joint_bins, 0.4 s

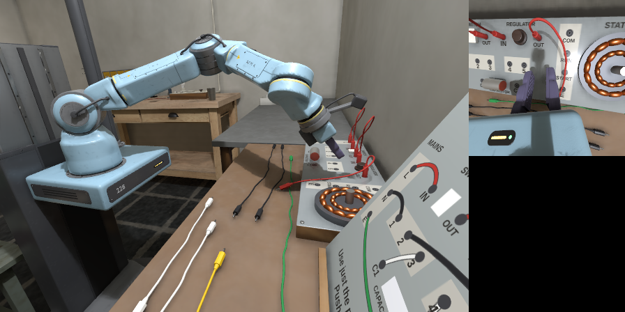R joints -37 70 -69 86 -56 -69 -52, 754 58 106, 56 20 -81, 25 -97 -6, 21. Torso joints 509. Base. Camera 693 -494 304, -31 88 -35, 95 31 -7

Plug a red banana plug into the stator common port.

129 126 124 120 73 103 195 73 129 128 128 128
